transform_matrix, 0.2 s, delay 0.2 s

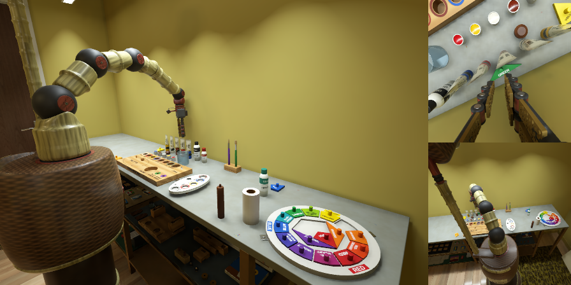R 691 409 148, 1 -3 -100, 26 97 -3, 19. Base. Camera 67 -910 446, 54 80 -25, 82 -57 -3
matrix: -0.966 0.259 0.012 0.691 0.258 0.966 -0.033 0.409 -0.020 -0.029 -0.999 0.148; gripper: 0.019
base: 0.000 0.000 0.000

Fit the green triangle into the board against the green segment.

matrix: -0.966 0.259 0.013 0.692 0.259 0.965 -0.034 0.410 -0.022 -0.030 -0.999 0.097
